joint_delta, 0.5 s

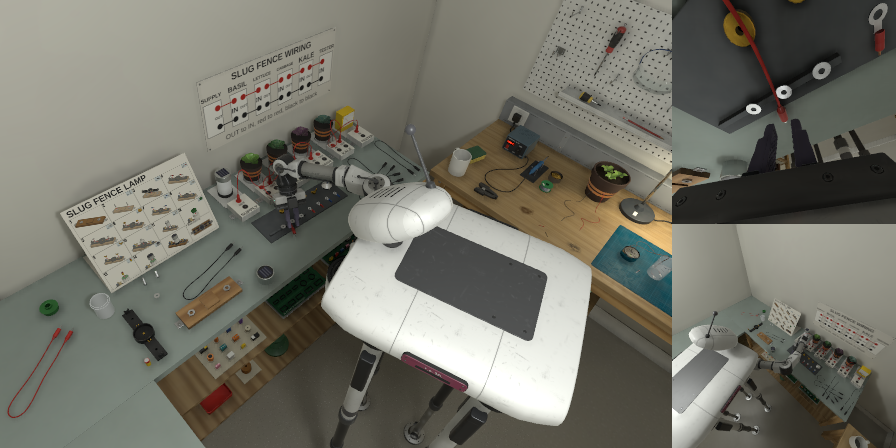R joints 83 103 -104 90 -58 97 42, 591 -296 895, -35 29 -89, -64 -77 0, 20. Torso joints 616. Base. Camera 51 642 2166, 24 -61 -76, -88 -46 9

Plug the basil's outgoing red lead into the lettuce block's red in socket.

R515489487534465445513499 B500500500
